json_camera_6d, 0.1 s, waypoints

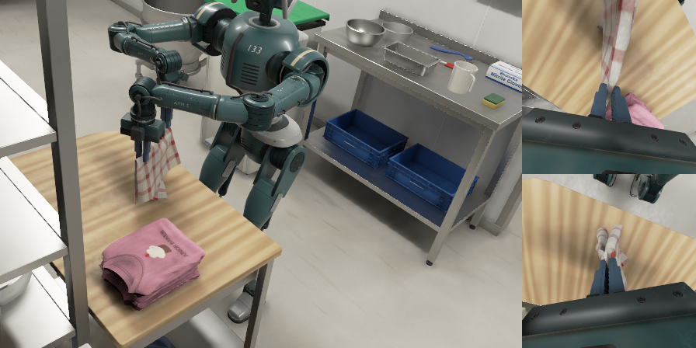R -297 -159 1667, -14 81 57, 96 25 -12, 3. L -336 -50 1507, -14 80 58, 96 25 -11, 10. Base. Camera 1892, 14 -80 -58
{"right": {"position": [-0.297, -0.159, 1.667], "rotation": [0.238, -0.534, 0.812, 0.961, 0.251, -0.117], "gripper": 0.003}, "left": {"position": [-0.336, -0.050, 1.507], "rotation": [0.236, -0.545, 0.804, 0.961, 0.252, -0.111], "gripper": 0.010}, "base": [0.000, 0.000, 0.000]}

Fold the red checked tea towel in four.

{"right": {"position": [-0.310, -0.157, 1.659], "rotation": [0.070, -0.568, 0.820, 0.988, 0.154, 0.022], "gripper": 0.002}, "left": {"position": [-0.317, -0.041, 1.496], "rotation": [0.067, -0.582, 0.810, 0.988, 0.151, 0.027], "gripper": 0.005}, "base": [0.000, 0.000, 0.000]}
